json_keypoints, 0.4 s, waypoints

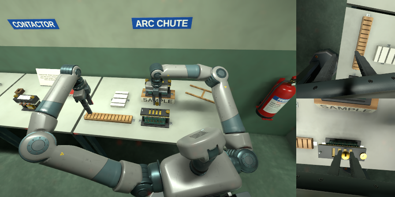R 508 73 200, -1 0 -100, -36 -93 1, 24. L 498 483 277, 0 0 -100, 100 0 0, 60. Base. Camera -109 203 923, 68 -8 -73, -18 -98 -6
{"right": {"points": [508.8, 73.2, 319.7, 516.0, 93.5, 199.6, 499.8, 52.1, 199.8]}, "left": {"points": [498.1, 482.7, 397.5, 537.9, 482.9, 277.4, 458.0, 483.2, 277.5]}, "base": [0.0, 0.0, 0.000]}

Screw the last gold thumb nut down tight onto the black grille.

{"right": {"points": [527.5, 156.2, 334.9, 521.6, 174.8, 214.9, 533.2, 138.1, 214.8]}, "left": {"points": [498.1, 481.9, 397.9, 538.0, 482.1, 278.0, 458.2, 482.4, 277.9]}, "base": [-0.2, 0.0, 0.001]}
